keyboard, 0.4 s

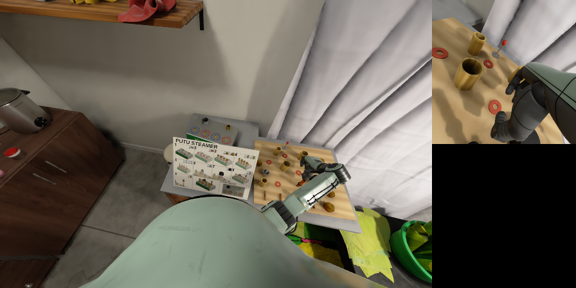R 530 792 398, 0 100 0, 21 0 98, 26, tips 22 25 129, 22 88 130, 8 52 90, -13 48 80. Base. Camera 1608, 2 80 60, 100 -2 0

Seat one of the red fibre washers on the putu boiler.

> a2 f9 w1 x1
